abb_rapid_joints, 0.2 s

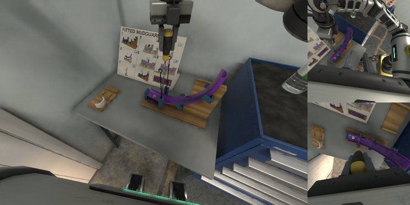R joints 108 -2 -92 51 -74 99 -141, 512 30 1087, 0 1 -100, 27 -96 -1, 29. L joints -14 122 45 107 -13 68 -46, 343 144 1260, 5 -78 -63, -99 -11 6, 25. Torso joints 397. Base. Head 9 51. Camera 115 12 1264, 62 10 -78, 16 -99 0
T_ROB_R: MoveAbsJ [108.2,-2.2,-91.6,51.4,-74.0,99.2,-140.9], vmax, fine, tool0;
T_ROB_R: g_MoveTo 29.4;
T_ROB_L: MoveAbsJ [-14.2,122.1,44.6,107.2,-12.9,68.5,-46.5], vmax, fine, tool0;
T_ROB_L: g_MoveTo 25.2;
Set_torso [397.1];
Set_base [0.0,0.0,0.0];
Set_head [9.1,51.1];

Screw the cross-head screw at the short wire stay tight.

T_ROB_R: MoveAbsJ [108.2,-1.7,-91.6,52.3,-74.0,99.0,-140.4], vmax, fine, tool0;
T_ROB_R: g_MoveTo 19.3;
